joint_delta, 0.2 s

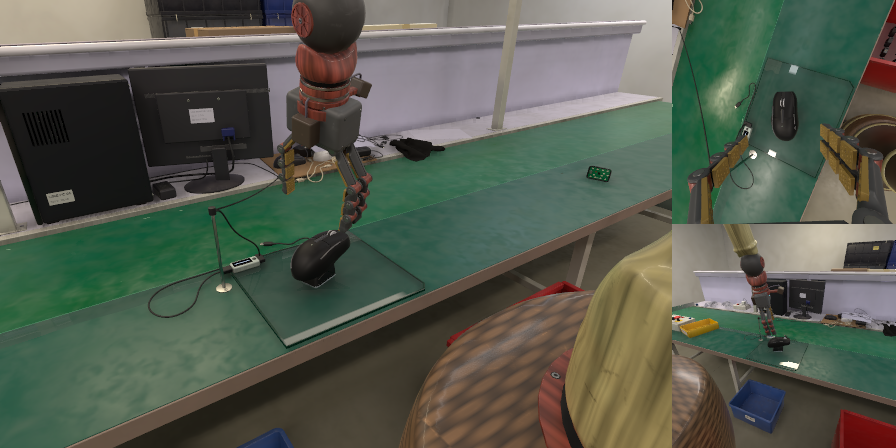R joints 4 7 35 109 -16 12 -101, 557 -53 917, 29 -8 -95, -89 -39 -24, 110. Torso joints 234. Camera 16 247 1181, 77 -47 -44, -53 -85 -1

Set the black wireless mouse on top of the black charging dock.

R505482474530557504437500
